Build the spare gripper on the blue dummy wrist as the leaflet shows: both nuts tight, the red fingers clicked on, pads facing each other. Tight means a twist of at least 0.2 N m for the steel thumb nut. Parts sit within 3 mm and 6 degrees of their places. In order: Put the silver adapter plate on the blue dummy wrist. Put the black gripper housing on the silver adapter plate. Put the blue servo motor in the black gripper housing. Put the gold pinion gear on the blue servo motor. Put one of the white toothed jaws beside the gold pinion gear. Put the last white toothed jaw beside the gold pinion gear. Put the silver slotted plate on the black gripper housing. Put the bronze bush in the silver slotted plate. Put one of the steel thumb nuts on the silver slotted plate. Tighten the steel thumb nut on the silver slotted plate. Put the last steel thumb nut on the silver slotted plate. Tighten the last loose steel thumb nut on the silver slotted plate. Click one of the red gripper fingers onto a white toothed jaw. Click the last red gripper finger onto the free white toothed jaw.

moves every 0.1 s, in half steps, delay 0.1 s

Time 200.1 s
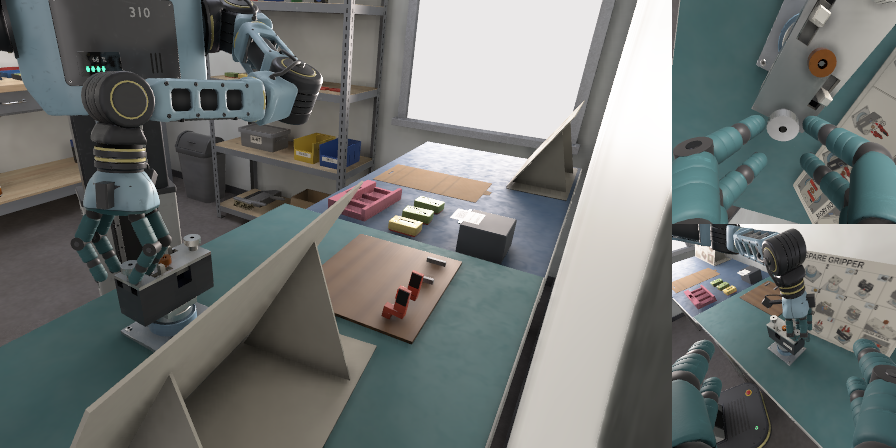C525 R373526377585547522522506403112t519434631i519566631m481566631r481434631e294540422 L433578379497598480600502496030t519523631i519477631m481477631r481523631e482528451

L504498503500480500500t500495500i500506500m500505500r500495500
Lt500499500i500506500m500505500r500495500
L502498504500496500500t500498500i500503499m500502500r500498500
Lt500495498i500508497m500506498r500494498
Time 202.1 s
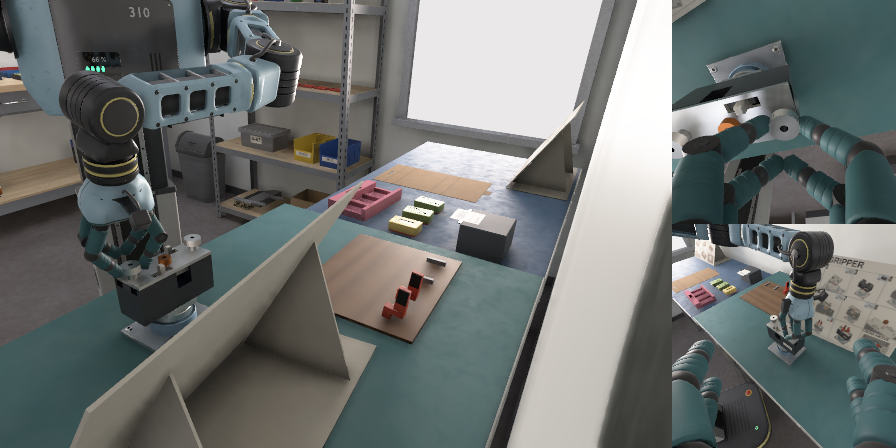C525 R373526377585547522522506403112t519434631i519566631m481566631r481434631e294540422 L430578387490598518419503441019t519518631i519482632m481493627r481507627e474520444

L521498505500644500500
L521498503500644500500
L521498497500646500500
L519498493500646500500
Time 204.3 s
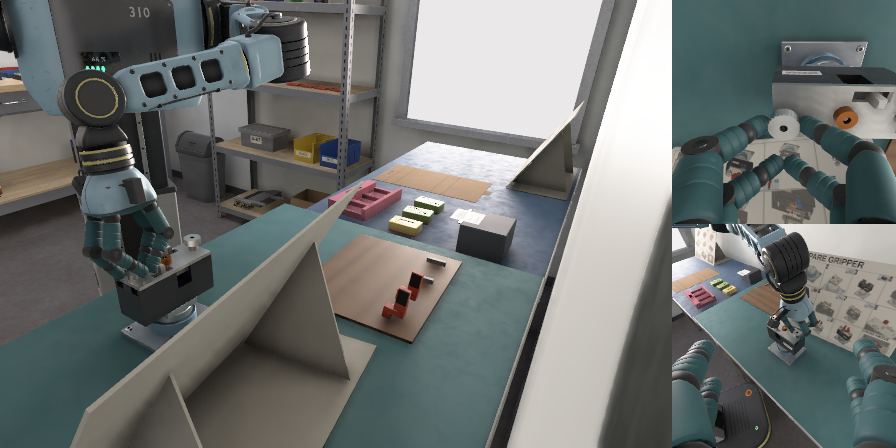C525 R373526377585547522522506403112t519434631i519566631m481566631r481434631e294540422 L437578381516598488552502585022t519519631i519480632m481492628r481507627e479511444

L504500509500444500500t500506500i500495499m500489502r500511502
L504500513498410501500t500502500i500497499m500489503r500511503
L503498519500382500500i500499499m500490503r500510503
L499498521500366500500i500501500r500507502
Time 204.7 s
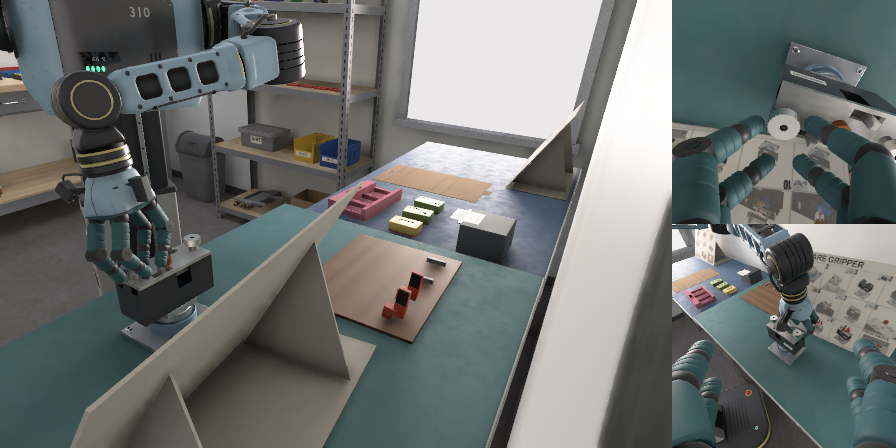C525 R373526377585547522522506403112t519434631i519566631m481566631r481434631e294540422 L437578383519598494517502598031t519524631i519476631m481483629r481517629e477512443

L497498521500358500500m500496501
L493498521499358498500
L489498519499358498500
L486498516499358498500
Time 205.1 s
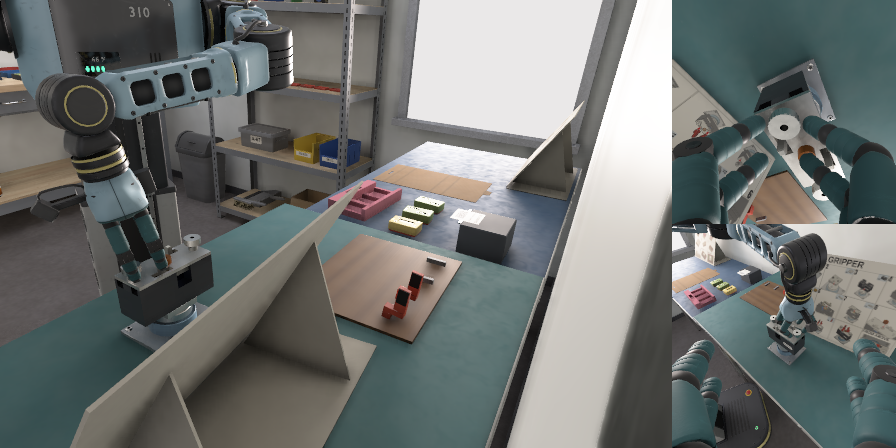C525 R373526377585547522522506403112t519434631i519566631m481566631r481434631e294540422 L437578386517598511438502579030t519523631i519477631m481478631r481522631e472514442

L484500512500358500500m500499500
L482500509500358500500e501524506
L482500504500356500500e506526508
L482500500500356500500e512528512
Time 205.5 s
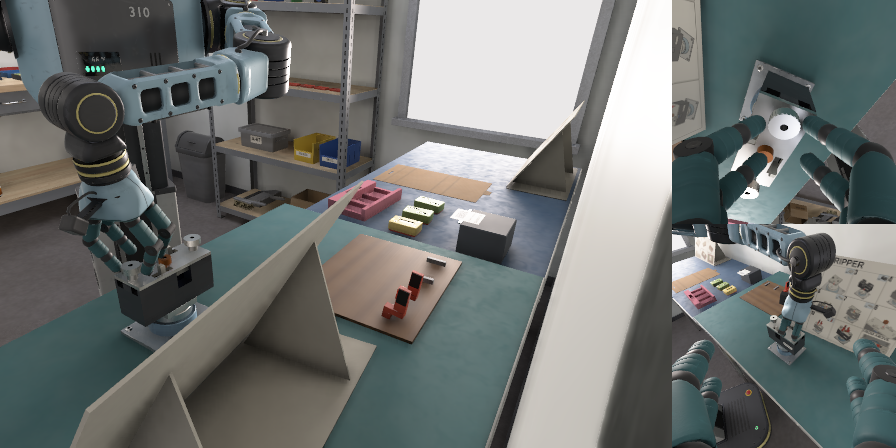C525 R373526377585547522522506403112t519434631i519566631m481566631r481434631e294540422 L433578388503598520400502505030t519523631i519477631m481477631r481522631e471517442

L483498497500356500500e520522513
L485498492500358500500
L487498491500358500500
L491498487500358500500
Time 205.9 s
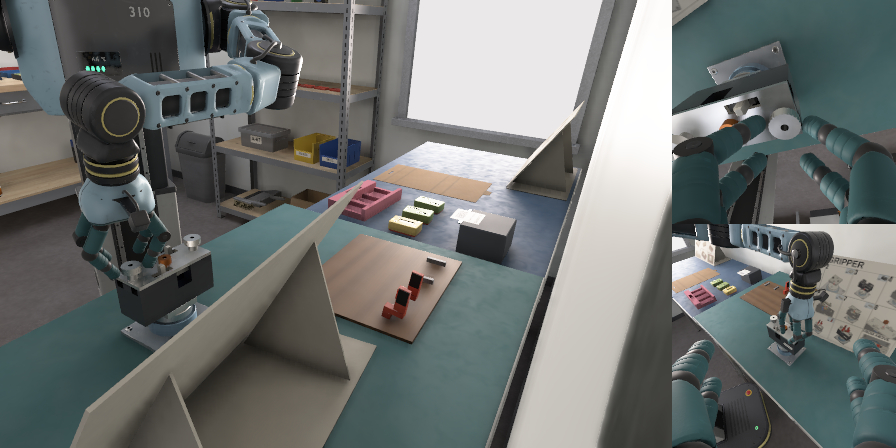C525 R373526377585547522522506403112t519434631i519566631m481566631r481434631e294540422 L430578386487598515431502427030t519523631i519477631m481477631r481522631e475521444

L495498485500358500500
L498500483500356500500
L501500484500356500500
L506500486500358500500
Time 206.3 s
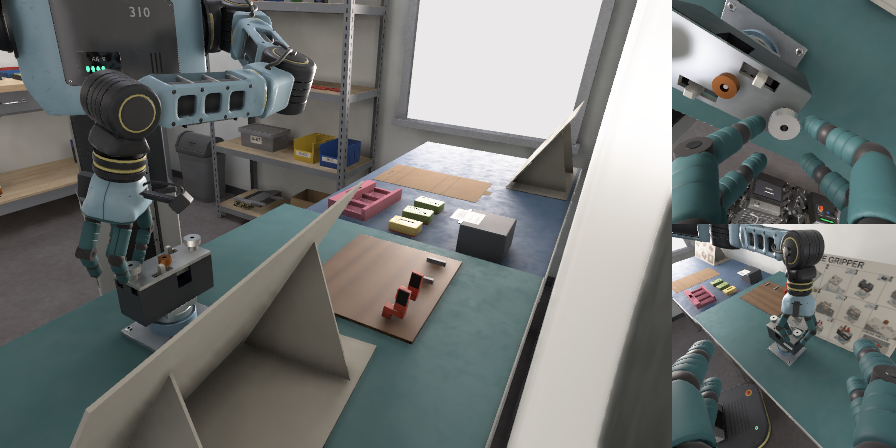C525 R373526377585547522522506403112t519434631i519566631m481566631r481434631e294540422 L429578383480598500510502401030t519523631i519477631m481477631r481522631e480524448

L510498488498358501500e513518513
L513498489498358501500
L516498492498360501500
L516500497499376503500
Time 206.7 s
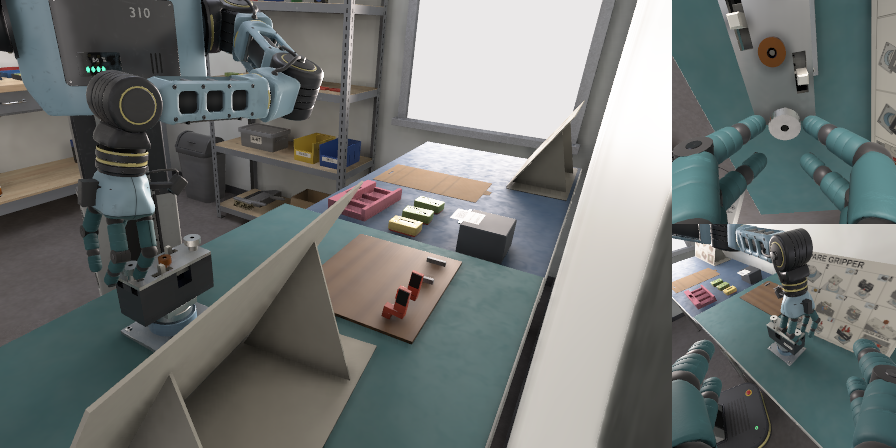C525 R373526377585547522522506403112t519434631i519566631m481566631r481434631e294540422 L431578380487598485582502442030t519523631i519477631m481477631r481522631e483526450

L513500500501398502500
L508498503500436500500
L504498503500468500500
hold
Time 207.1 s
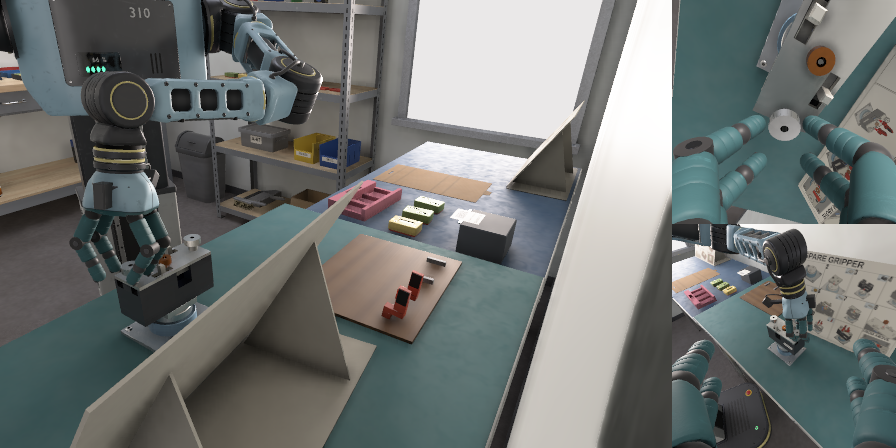C525 R373526377585547522522506403112t519434631i519566631m481566631r481434631e294540422 L433578379497598480600502494030t519523631i519477631m481477631r481522631e482528451

hold
hold
L504500503500490500500t500495500i500505500m500504500r500496500
L505500502500482500500
L504500503500484500500t500495500i500505500m500504500
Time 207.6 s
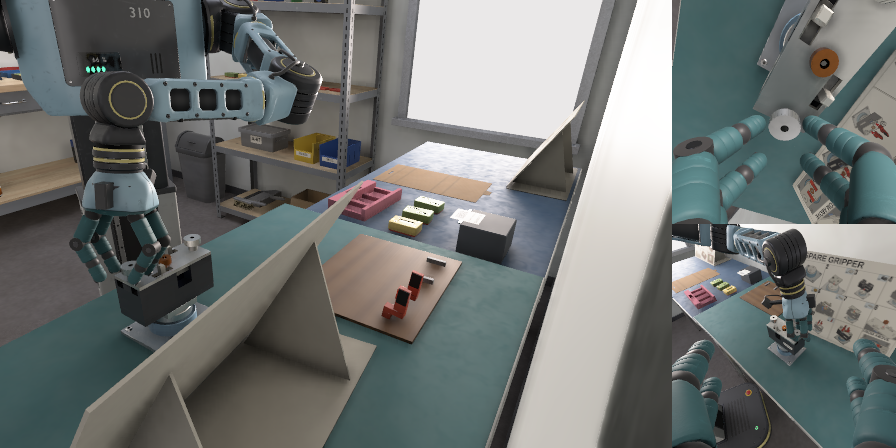C525 R373526377585547522522506403112t519434631i519566631m481566631r481434631e294540422 L433578379497598480600502498028t519522631i519478631m481477631r481522631e482528450

Lt500495500i500505500m500504500r500496500
Lt500501500i500501500m500504501r500496501
L499500503500506500500m500504500
L497500504500530500500t500496498i500505498m500502499r500499499
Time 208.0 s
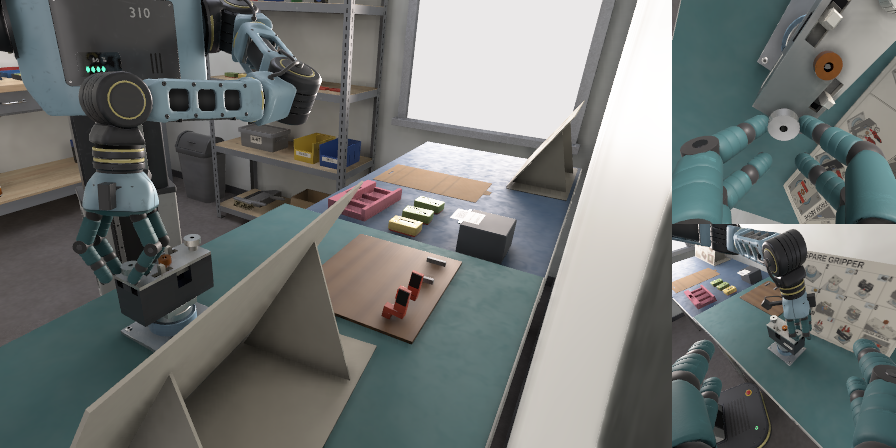C525 R373526377585547522522506403112t519434631i519566631m481566631r481434631e294540422 L433578379499598480600502505022t519519632i519481632m481482631r481517631e482528450

L493498504500560500500t500492498i500510497m500506498r500495498
L489498505500594500500t500489497i500514495m500510496r500490496
L486498507498618501500i500515495m500510496r500490496
L486498512498634501500
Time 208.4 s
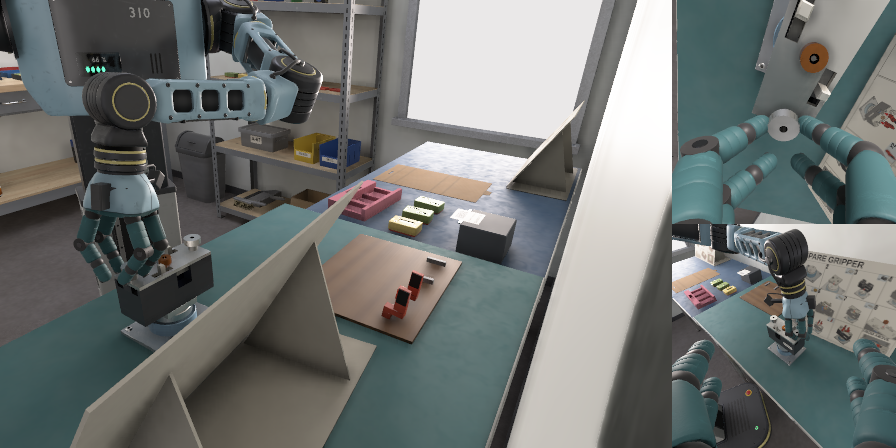C525 R373526377585547522522506403112t519434631i519566631m481566631r481434631e294540422 L432579379493598482597502475020t519517631i519481631m481488629r481512630e482528451

L487498515498638501500m500503498
L488498517500640500500m500501499r500499499
L492498520500640500500
L497498521500642500500
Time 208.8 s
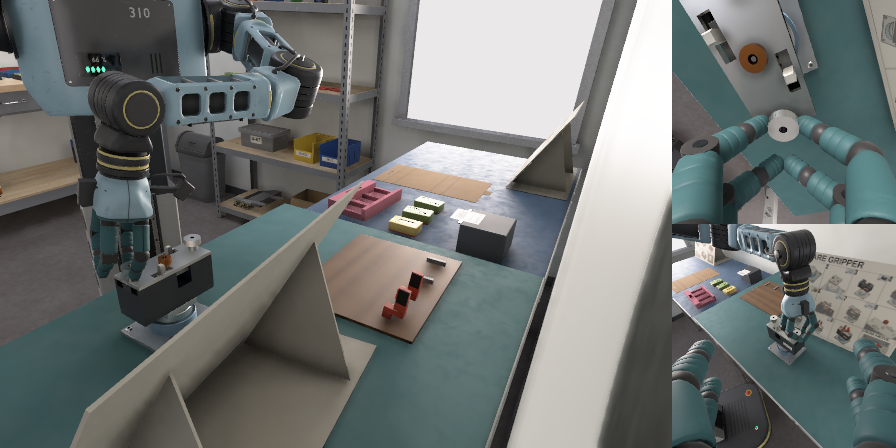C525 R373526377585547522522506403112t519434631i519566631m481566631r481434631e294540422 L429579381482598492549502413019t519517631i519482631m481493627r481507627e482525449

L500498522498642501500
L504498522498642501500
L509498522500640500500
L512498521500640500500
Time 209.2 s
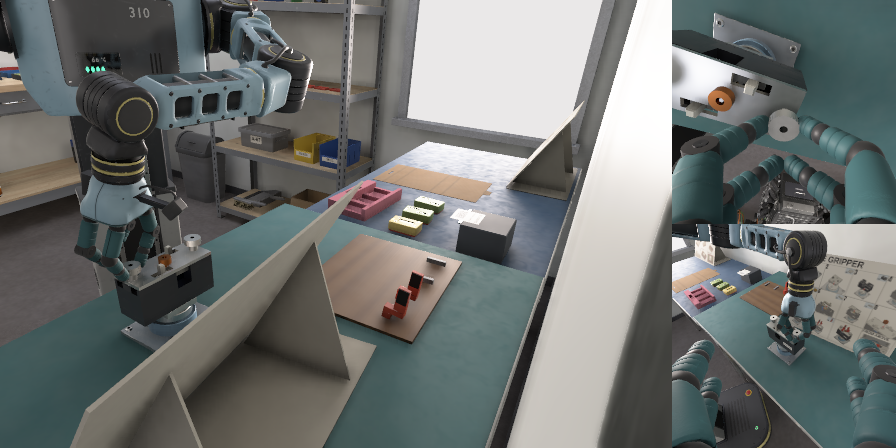C525 R373526377585547522522506403112t519434631i519566631m481566631r481434631e294540422 L429579385482598509467502406019t519517631i519482631m481493627r481507627e478523446

L515498517500640500500
L517498512500640500500
L518498509500638500500
L518498505500622500500
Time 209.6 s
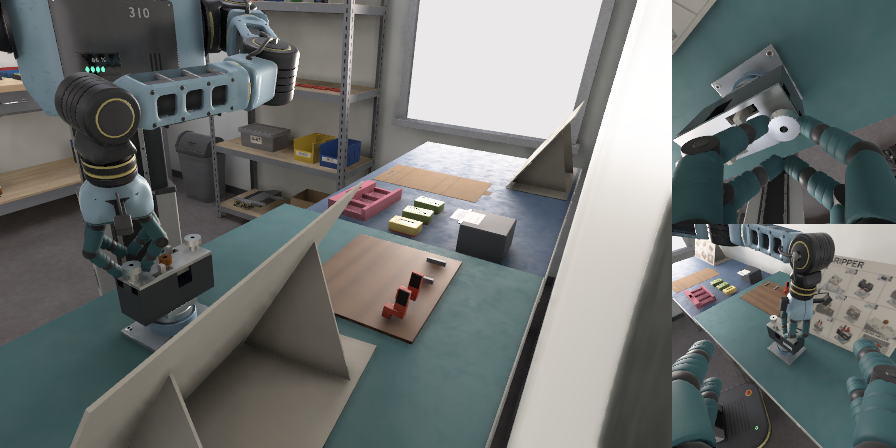C525 R373526377585547522522506403112t519434631i519566631m481566631r481434631e294540422 L431579387494598519408502462019t519517631i519482631m481493627r481507627e473519443

L515498504500600500500
L510498502500562500500
L505498502500530500500
hold
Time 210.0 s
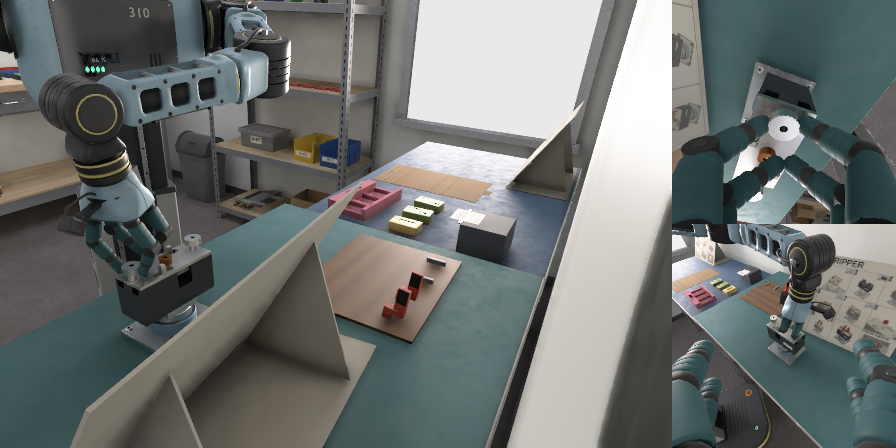C525 R373526377585547522522506403112t519434631i519566631m481566631r481434631e294540422 L434579388507598519403502524019t519517631i519482631m481493627r481507627e471517442

hold
hold
hold
hold
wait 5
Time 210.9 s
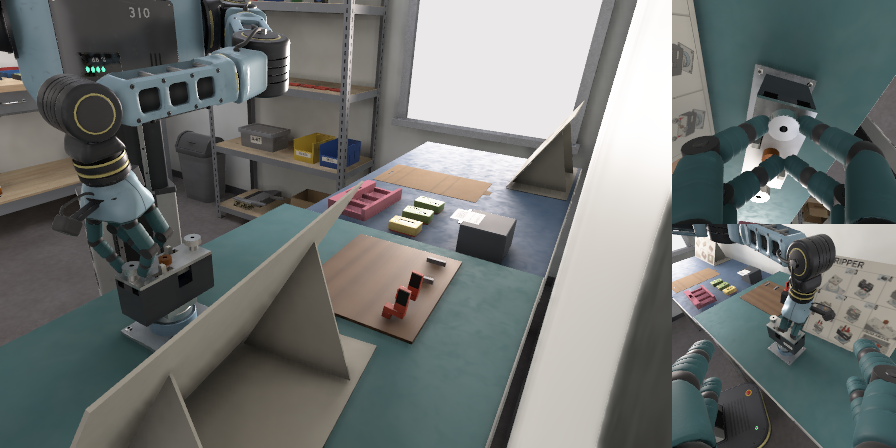C525 R373526377585547522522506403112t519434631i519566631m481566631r481434631e294540422 L434579387508598519404502527019t519517631i519482631m481493627r481507627e471517442

hold
hold
hold
hold
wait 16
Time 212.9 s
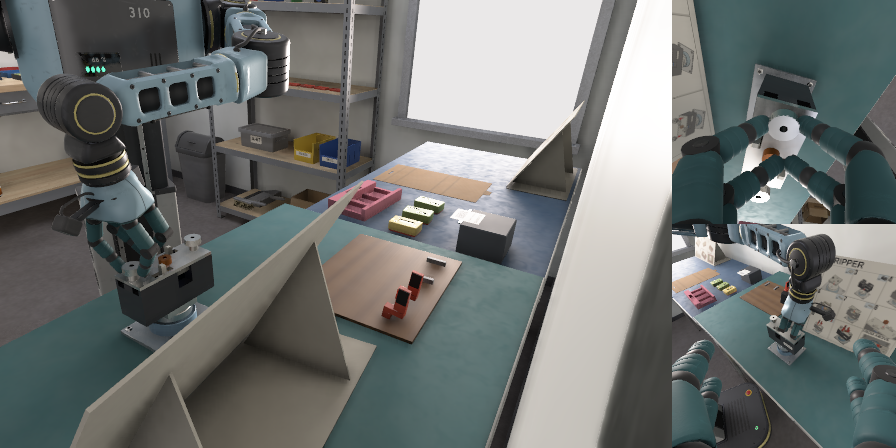C525 R373526377585547522522506403112t519434631i519566631m481566631r481434631e294540422 L434579387508598519404502527019t519517631i519482631m481493627r481507627e471517442

hold
hold
hold
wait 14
L502500504500508500500
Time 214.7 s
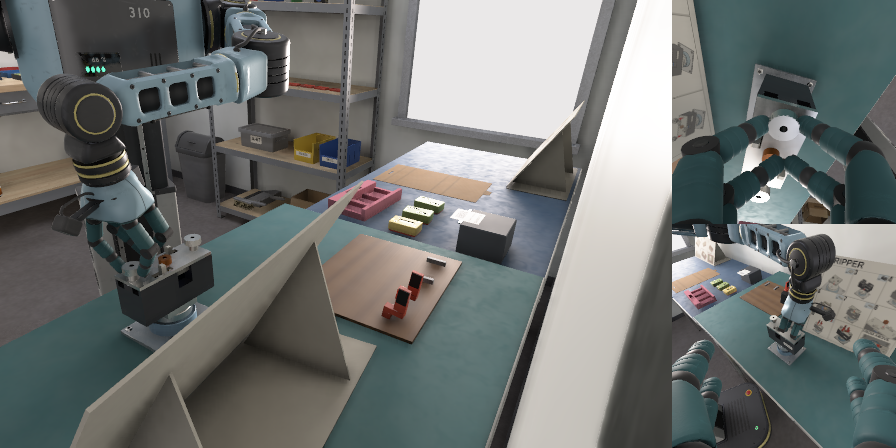C525 R373526377585547522522506403112t519434631i519566631m481566631r481434631e294540422 L434579387508598519404502527019t519517631i519482631m481493627r481507627e471517442

L502500504500516500500t500484494i501525489m500510495r500489495
L504500503500522500500t500476489i501536479m500522487r500478487
L504498503500526500500t500473486i501540475m500525484r500475484
L505498502498542501500t499473486i501541474m500525483r500475483
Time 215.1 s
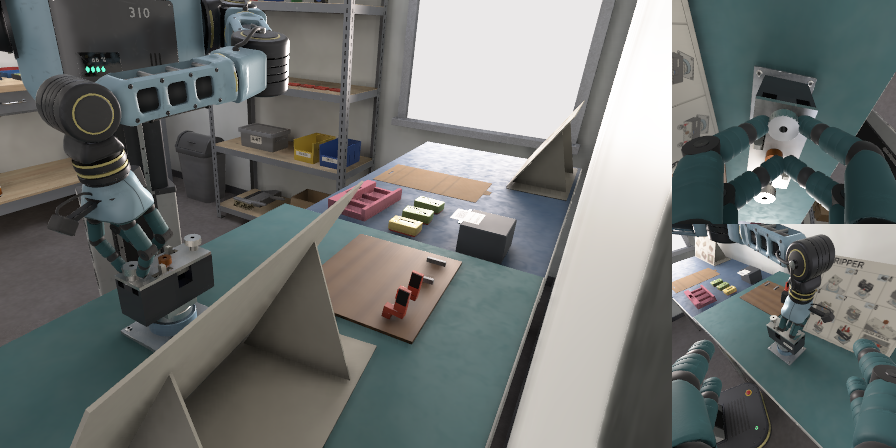C525 R373526377585547522522506403112t519434631i519566631m481566631r481434631e294540422 L435579387509598519407502536018t519517631i519482631m481495626r481505626e471517442

L507498501498560501500i501541474
L508498498500572500500
L508498498500576500500
L505498497500578500500
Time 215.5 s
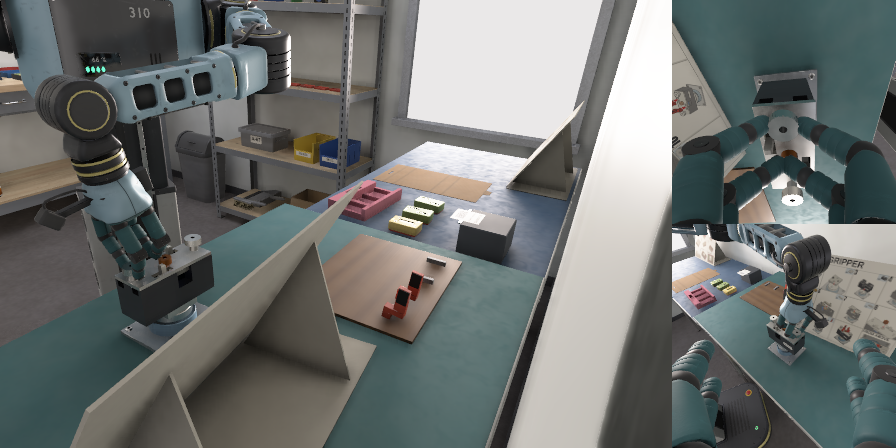C525 R373526377585547522522506403112t519434631i519566631m481566631r481434631e294540422 L436579387515598514425502566017t518516630i519482631m481495626r481505626e471515442

L505498497500576500500
L504498496500568500500
L503498496500556500500
L502498499500536500500
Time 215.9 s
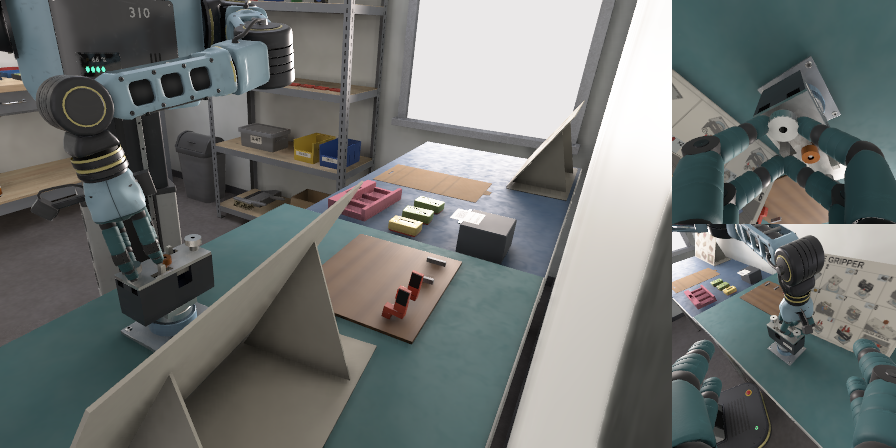C525 R373526377585547522522506403112t519434631i519566631m481566631r481434631e294540422 L437579385519598506460502592017t518516631i519482631m481495626r481505626e473514442

hold
hold
hold
hold
L502498499500518500500
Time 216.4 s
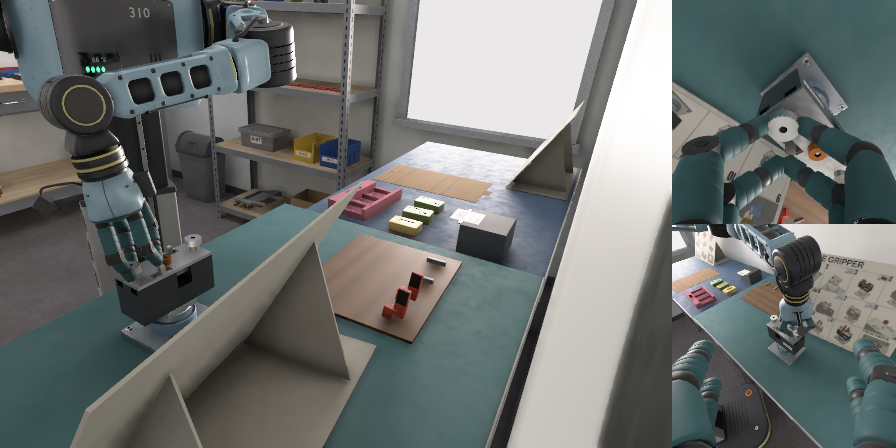C525 R373526377585547522522506403112t519434631i519566631m481566631r481434631e294540422 L437579385520598504470502596017t518516631i519482631m481495626r481505626e473513442

L501498497500538500500e504504503
L502498495500562500500
L501498493498576501500
L501498493498576501500
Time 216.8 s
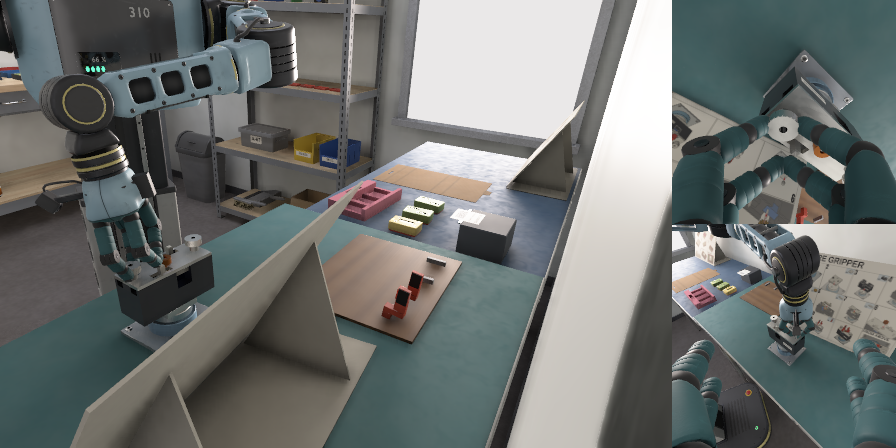C525 R373526377585547522522506403112t519434631i519566631m481566631r481434631e294540422 L437579384521598501488502599017t518516631i519482631m481495626r481505626e474513442

L499498494500564500500
L501498497500542500500
hold
hold
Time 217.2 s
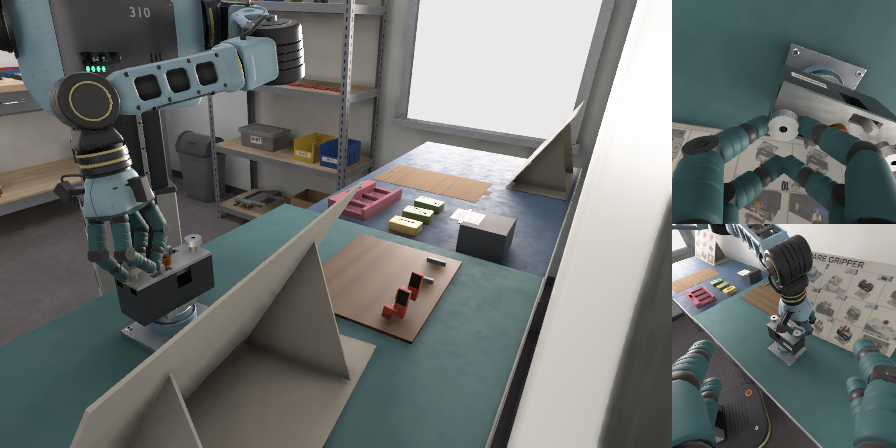C525 R373526377585547522522506403112t519434631i519566631m481566631r481434631e294540422 L437579383519598492527502596018t519516631i519482631m481495626r481505626e477512443

hold
hold
L502498504500490500500
L504498503500480500500
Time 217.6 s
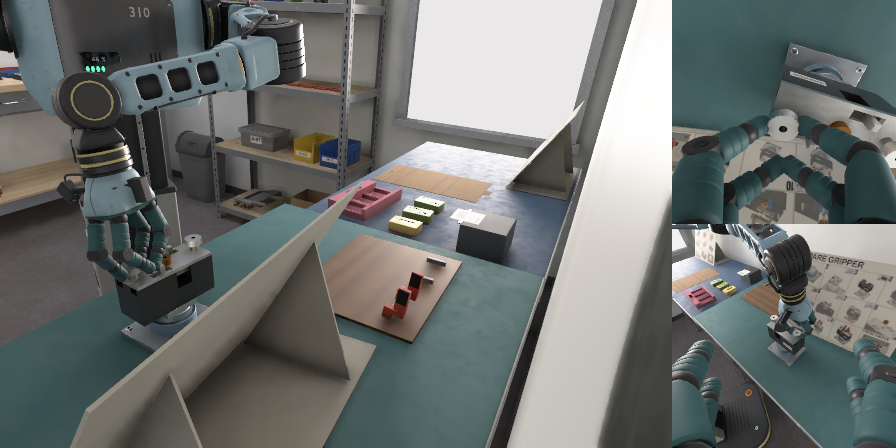C525 R373526377585547522522506403112t519434631i519566631m481566631r481434631e294540422 L437579383519598492529502596018t519516631i519482631m481495626r481505626e477512444

L505498502500474500500
L505498502500474500500
hold
L504500503500492500500
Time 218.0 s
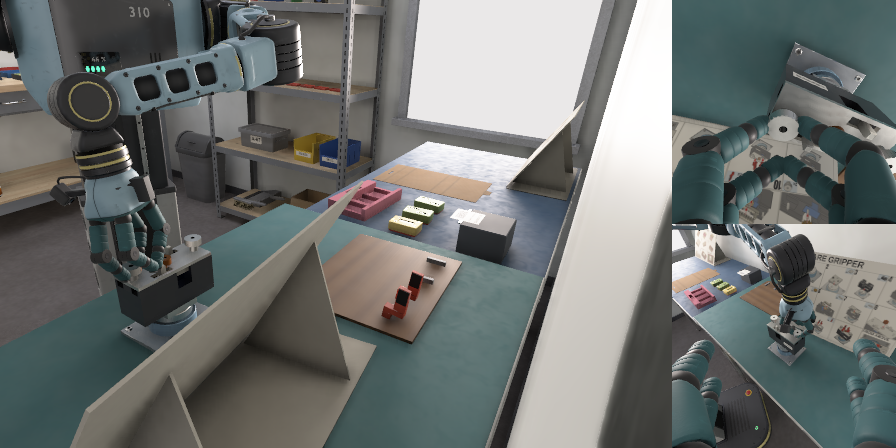C525 R373526377585547522522506403112t519434631i519566631m481566631r481434631e294540422 L437579383520598495514502599017t518516631i519482631m481495626r481505626e476512443

hold
hold
Lt500480491i500533482m500519488r500481488
Lt500493498i500512496m500507497r500493497
Lt500501500i500499500m500499500r500501500
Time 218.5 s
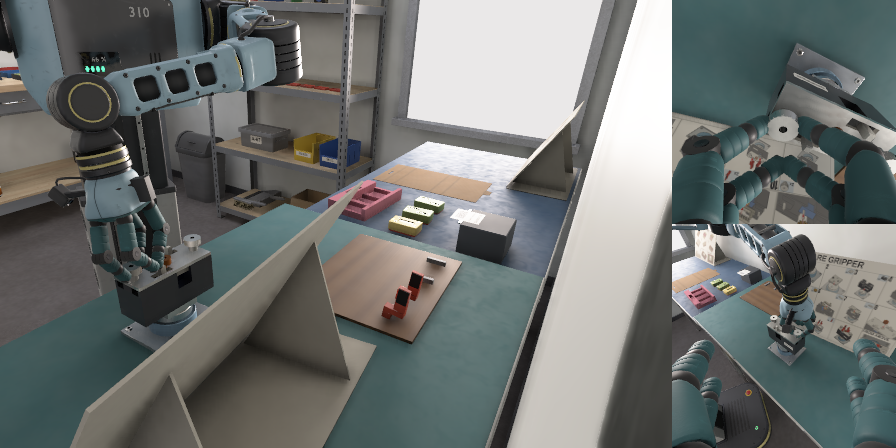C525 R373526377585547522522506403112t519434631i519566631m481566631r481434631e294540422 L438579383520598496512502599018t518516631i519482631m481495626r481505626e476512443

Lt500503500i500497500m500497500r500503500
Lt500505500i500495500m500495500r500505500
Lt500508500i500493499m500487502r500513502
Li500495499m500486503r500514503
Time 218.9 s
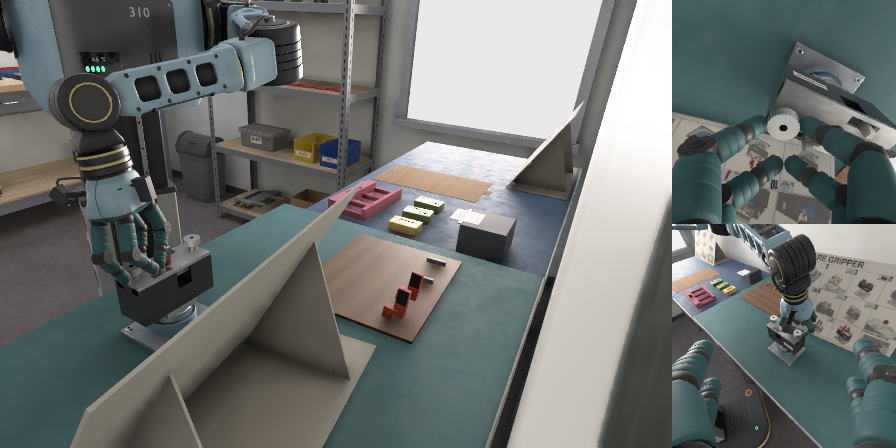C525 R373526377585547522522506403112t519434631i519566631m481566631r481434631e294540422 L438579383520598496513502599026t519521631i519478632m481491627r481509627e476512443

Lt500503500m500487503r500513503
Lm500492502r500508502
hold
Li500501500m500497501r500503501
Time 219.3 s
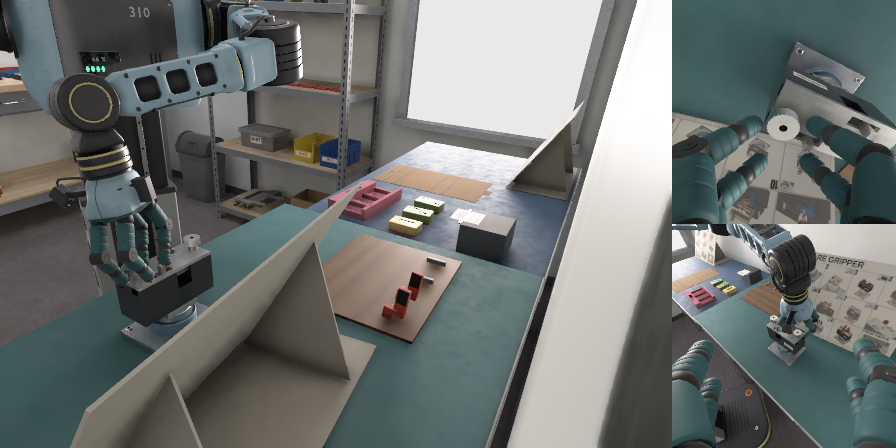C525 R373526377585547522522506403112t519434631i519566631m481566631r481434631e294540422 L438579383520598496513502599035t519526631i519474631m481477630r481523630e476512443

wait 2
L500480504t500506500i500494500m500493500r500507500
L503462505496496502500
L518448518485478510500m500494500
L536444531471454519500
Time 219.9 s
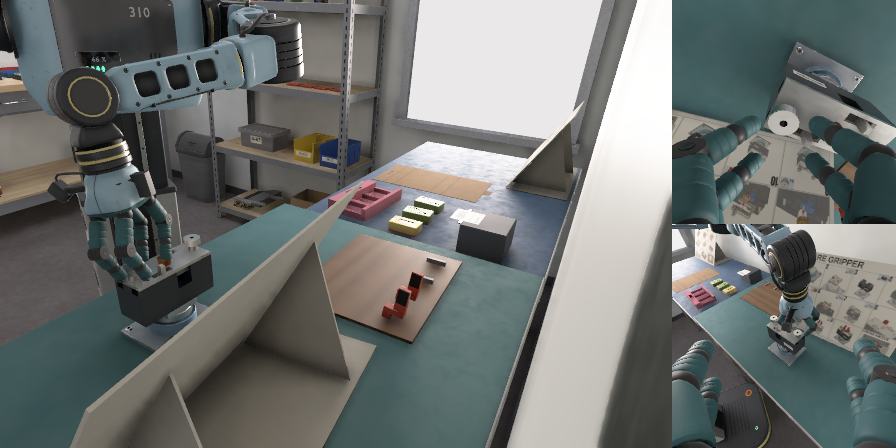C525 R373526377585547522522506403112t519434631i519566631m481566631r481434631e294540422 L438576383520598495512503599042t519529631i519472631m481471631r481529631e477511443

L559450547464424527500
L575462557464402531500
L583474559469390533500
L585482559477384531500
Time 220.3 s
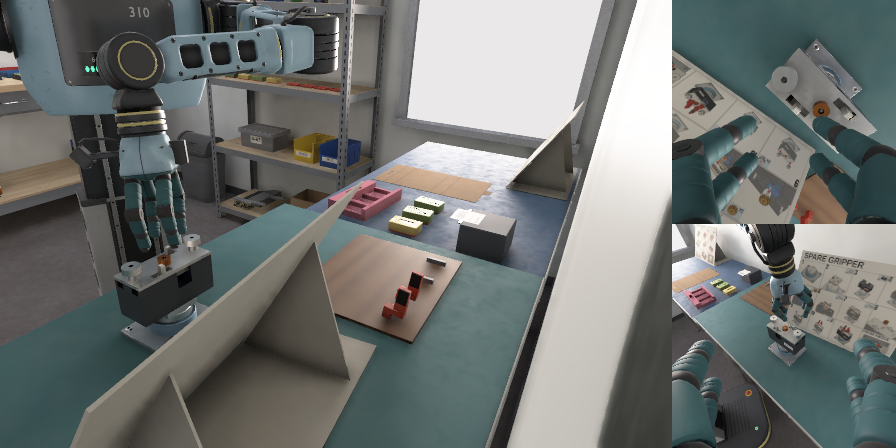C525 R373526377585547522522506403112t519434631i519566631m481566631r481434631e294540422 L446568389511598482473520594046t519531631i519469631m481469631r481531631e493509454

L586488553484382530500
L587492551487382529500
L588496548490382529500
L590498547492382529500
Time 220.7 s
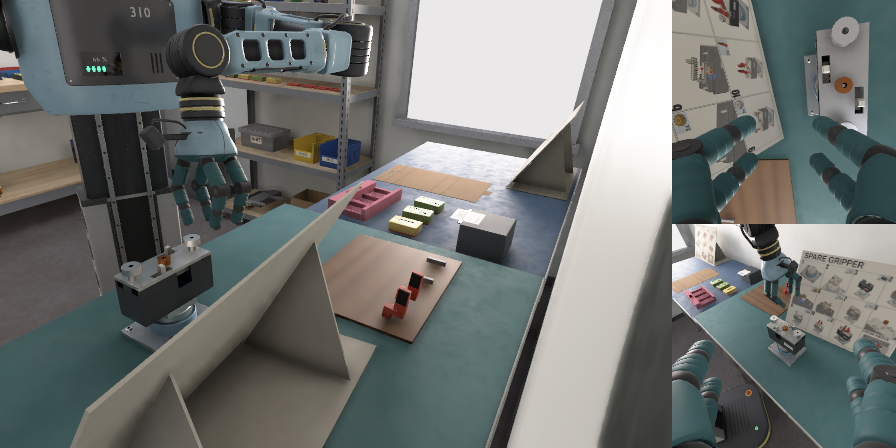C525 R373526377585547522522506403112t519434631i519566631m481566631r481434631e294540422 L461565397507597476416519551046t519531631i519469631m481469631r481531631e506511469

L591500544492382529500
L593502539494384528500
L594504536494384528500
L594506532492384529500
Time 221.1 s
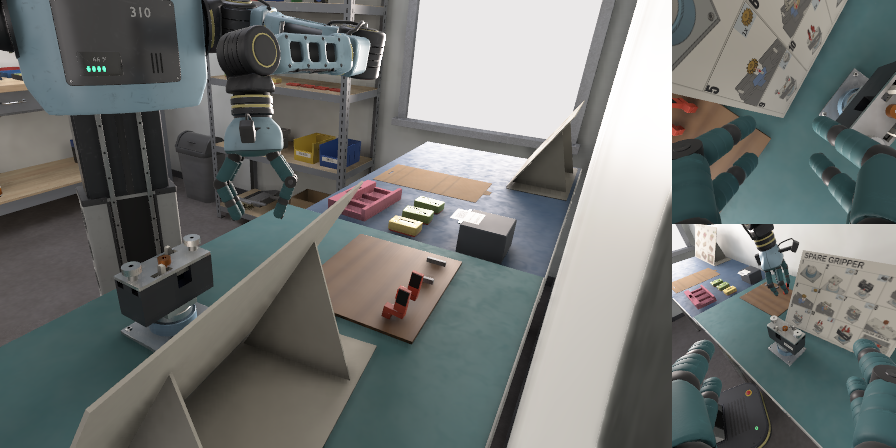C525 R373526377585547522522506403112t519434631i519566631m481566631r481434631e294540422 L477565405507597476401503483046t519531631i519469631m481469631r481531631e512514483

L593510530492382529500
L594512527493384530500
L596514524493384530500
L597516521494384532500
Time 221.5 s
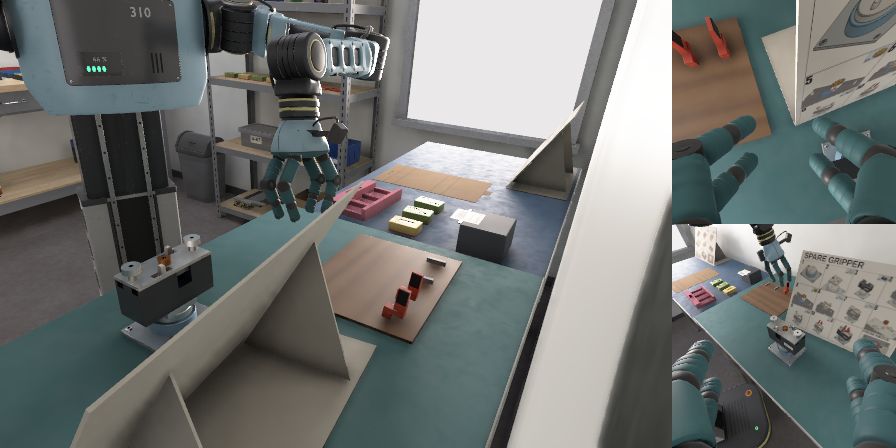C525 R373526377585547522522506403112t519434631i519566631m481566631r481434631e294540422 L493566409506597477437486424046t519531631i519469631m481469631r481531631e515516494

L598520518494384532500
L598524514495384536500
L599530511495386540500
L600536509497386544500
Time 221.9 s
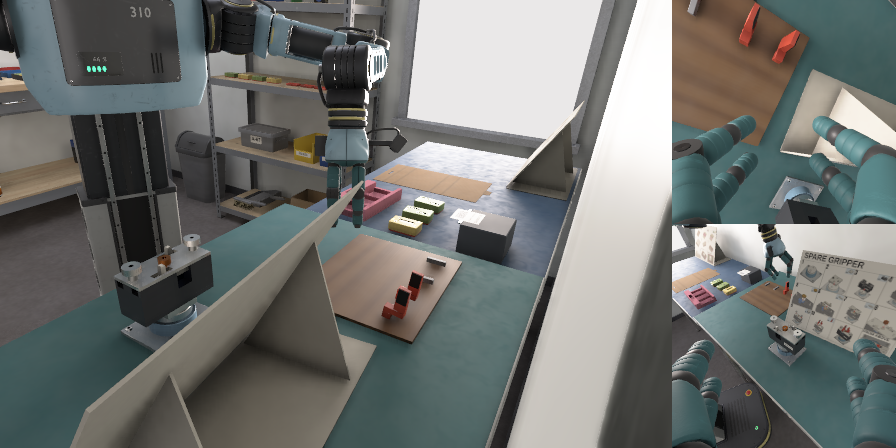C525 R373526377585547522522506403112t519434631i519566631m481566631r481434631e294540422 L510570412502597476504476403046t519531631i519469631m481469631r481531631e516517501

L601544506501390551500
L596552504504398558500
L581560502507418559500
L563564500509438554500
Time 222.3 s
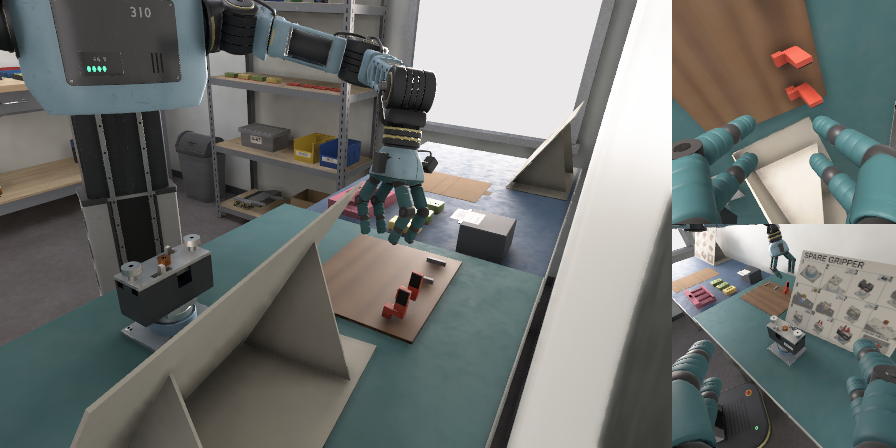C525 R373526377585547522522506403112t519434631i519566631m481566631r481434631e294540422 L527577413489596475569489428046t519531631i519469631m481469631r481531631e515521501

L538560499508462538500
L520550499504478522500
L507532501501490511500
hold
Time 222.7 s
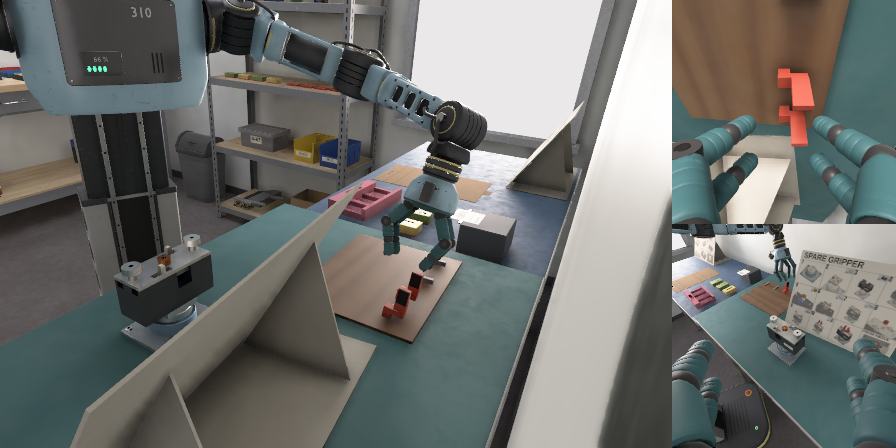C525 R373526377585547522522506403112t519434631i519566631m481566631r481434631e294540422 L536588412470592473587514452046t519531631i519469631m481469631r481531631e512526491

L499502503500500500500
hold
hold
hold
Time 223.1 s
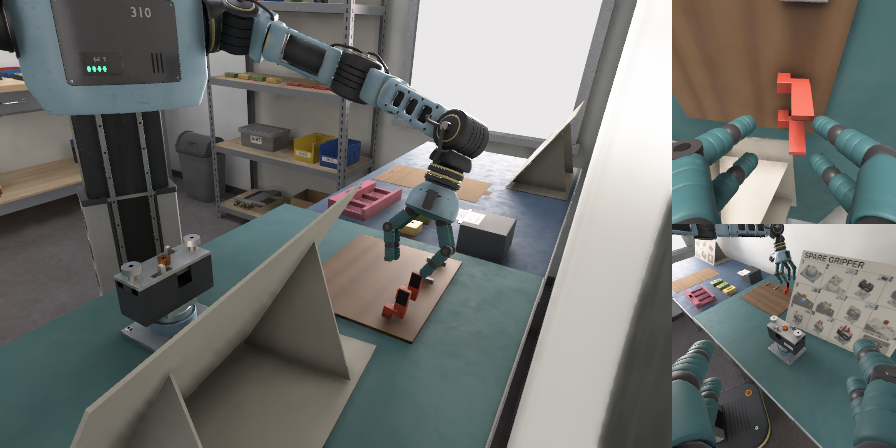C525 R373526377585547522522506403112t519434631i519566631m481566631r481434631e294540422 L536590412469591473587515453046t519531631i519469631m481469631r481531631e512526491

hold
hold
L498498501
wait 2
L498518501499500498500
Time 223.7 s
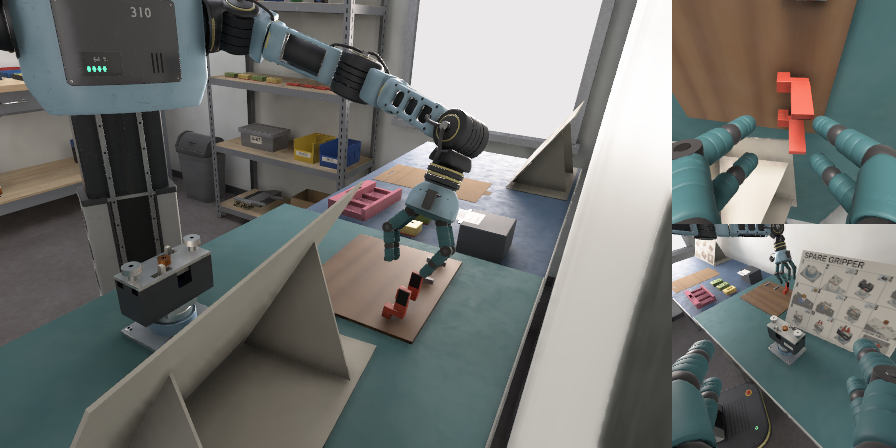C525 R373526377585547522522506403112t519434631i519566631m481566631r481434631e294540422 L536589412470591473587515453046t519531631i519469631m481469631r481531631e512526491

L498536501498498496500
L498548501497498495500
L498548501
L499546503
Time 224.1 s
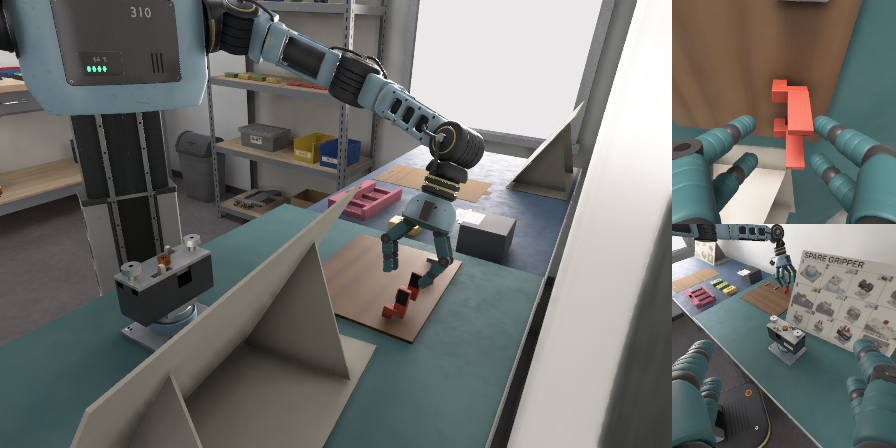C525 R373526377585547522522506403112t519434631i519566631m481566631r481434631e294540422 L536595412472592472587513453046t519531631i519469631m481469631r481531631e511528490

L501544502
L499538503
L498530501
L499518503
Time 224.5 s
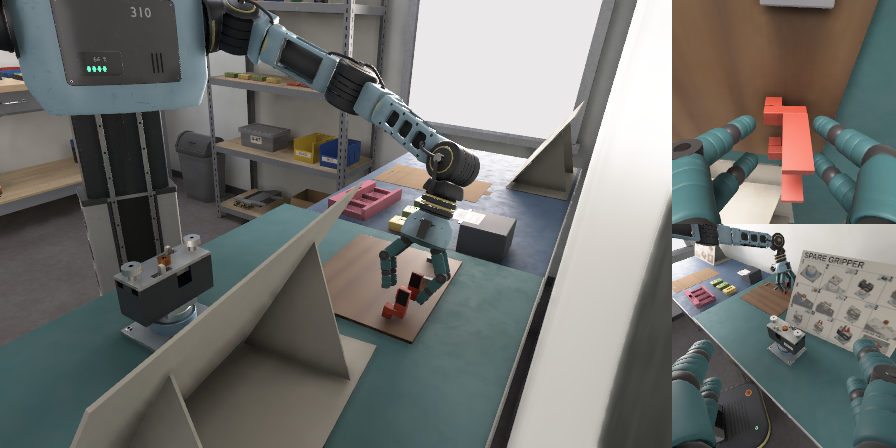C525 R373526377585547522522506403112t519434631i519566631m481566631r481434631e294540422 L536603412472592472587513453046t519531631i519469631m481469631r481531631e509531488

hold
L499502503
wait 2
Lt500494500i500505500m500505500r500494500
Lt500488500i500511500m500512500r500488500
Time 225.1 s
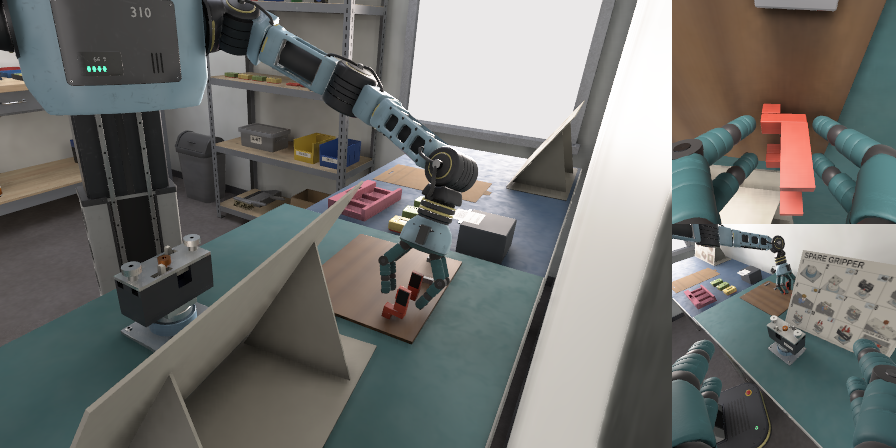C525 R373526377585547522522506403112t519434631i519566631m481566631r481434631e294540422 L536605412472592472588512453046t519531631i519469631m481469631r481531631e509532487

Li500511500
Lt500495499i500508499m500508499r500492499
Lt500489496i500519494m500516494r500484494
Lt500482492i500530487m500525488r500475488
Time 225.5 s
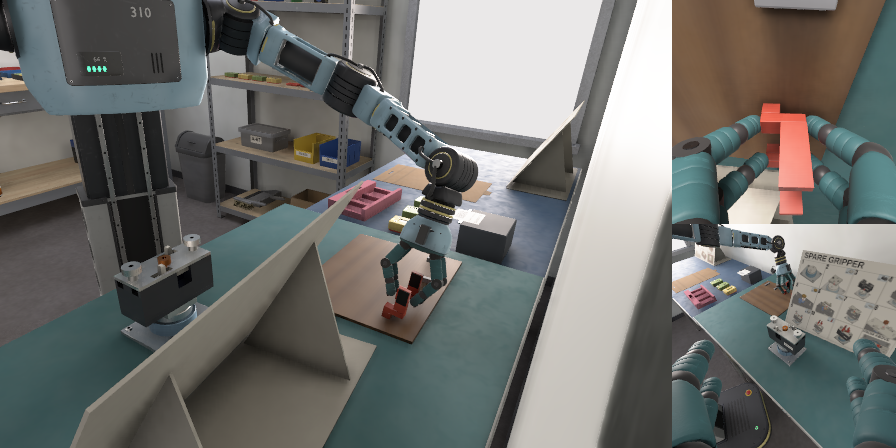C525 R373526377585547522522506403112t519434631i519566631m481566631r481434631e294540422 L536605412472592472588512453032t519523631i519475631m481479631r481521631e509532487

Lt500481492i500531486m500524488r500476488
Lt500478491i500534484m500518491r500482491
Lt500479493i500534485m500512495r500488495
Li500533485
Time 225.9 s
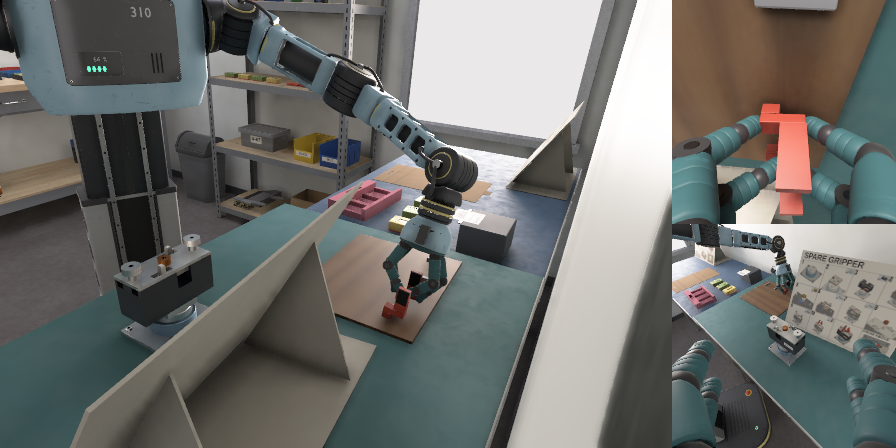C525 R373526377585547522522506403112t519434631i519566631m481566631r481434631e294540422 L536605412472592472588512453029t519522630i519476631m481494624r481505625e509532487

Lt500480493i500533486m500511495
Li500531487m500510495r500490495
Lt500482494i500530488m500509496r500491496
Lt500483494i500528489m500507496r500493496
Lt500484495i500527490m500506497r500494497
Li500526490
Lt500485495m500505497r500495497
Li500526491m500505498
Lt500485496i500525491
Lr500495498
Lm500505498
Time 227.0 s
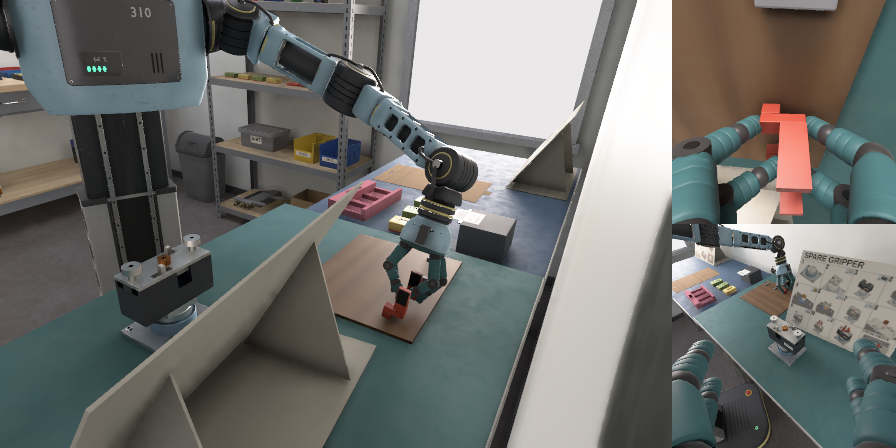C525 R373526377585547522522506403112t519434631i519566631m481566631r481434631e294540422 L536605412472592472588512453030t519522630i519476631m481494626r481506626e509532487

Lt500486495i500524491m500504498r500496498
hold
Lt500487496i500522492m500502499r500497499
Lr500498499
hold
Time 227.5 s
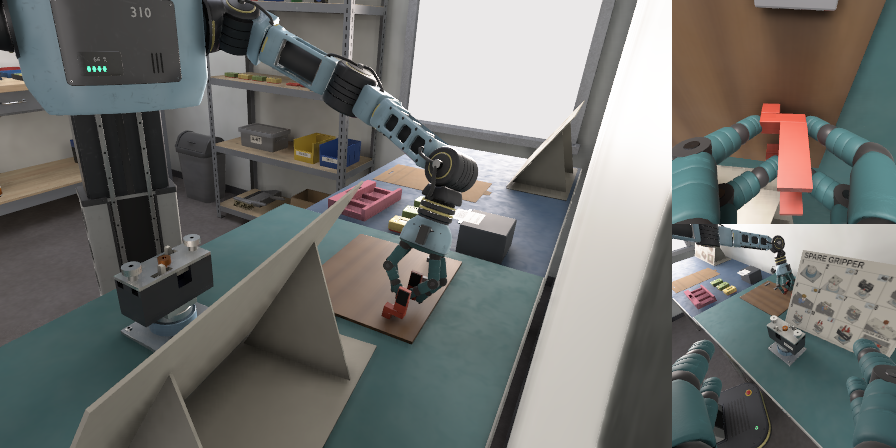C525 R373526377585547522522506403112t519434631i519566631m481566631r481434631e294540422 L536605412472592472588512453030t519522631i519476631m481493626r481507626e509532487

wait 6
L499480503
L498460501
L493434504501500497500
L482414504501500493500
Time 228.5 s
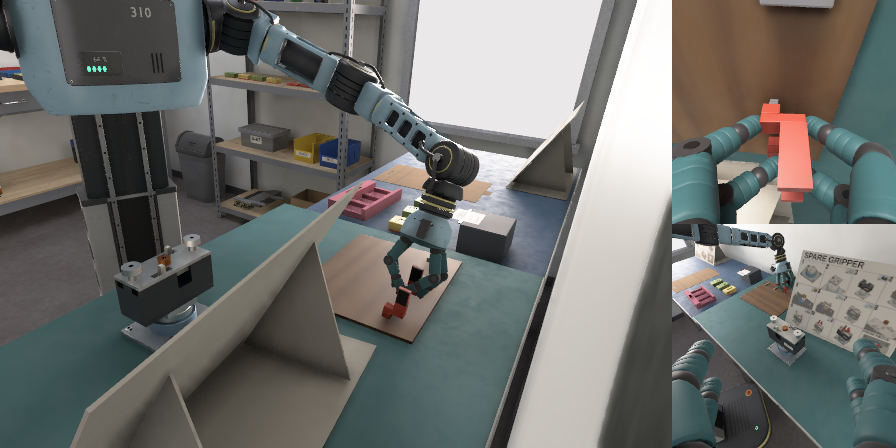C525 R373526377585547522522506403112t519434631i519566631m481566631r481434631e294540422 L536601412472592472588512453030t519522631i519476631m481493626r481507626e509531489

L456400511499498485500
L427394514498498479500
L396400516497498477500
L374410515498500479500
